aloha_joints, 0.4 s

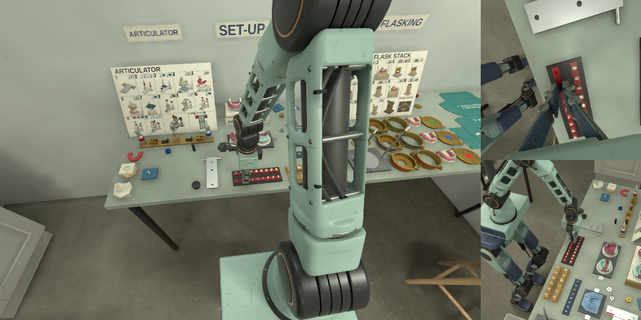R joints -1 30 9 127 -10 23 -72, 405 62 28, 0 1 -100, 100 0 0, 10. Torso joints 395. Base. Camera -5 127 674, 61 -7 -79, -11 -99 0
[-0.026, 0.523, 0.152, 2.214, -0.179, 0.410, -1.248, 0.07, 0.395, 0.000, 0.000, 0.000]

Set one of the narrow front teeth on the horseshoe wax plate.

[-0.028, 0.523, 0.151, 2.215, -0.180, 0.408, -1.247, 0.05, 0.395, 0.000, 0.000, 0.000]
